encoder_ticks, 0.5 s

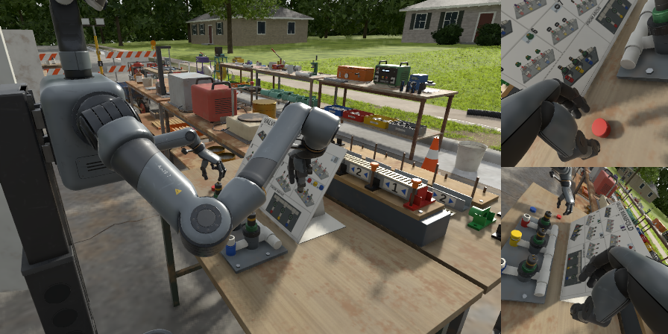R joints 17 55 1 111 86 -89 -35, 524 -299 277, 0 0 -100, 42 91 0, 37, tips 16 20 123, 26 74 124, 6 74 125, -13 40 66. L joints 1 33 -7 103 49 -64 -26, 532 294 62, 1 0 -100, -80 60 0, 47, tips 17 -15 124, 26 -78 125, 6 -78 125, -13 -40 67. Torso joints 769. Base. Camera -14 -903 665, 49 78 -39, 85 -53 0
2240,2673,2062,3311,3032,1040,1646,37,16,20,123,26,74,124,6,74,125,-13,40,66,2063,2425,1964,3221,2601,1318,1751,47,17,-15,124,26,-78,125,6,-78,125,-13,-40,67,769,0,0,2048

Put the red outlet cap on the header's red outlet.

2239,2673,2063,3311,3032,1040,1646,38,16,20,123,26,74,125,6,74,125,-13,41,66,2068,2399,1933,3153,2599,1376,1714,47,17,-15,124,27,-78,125,6,-78,125,-13,-40,67,769,0,0,2048
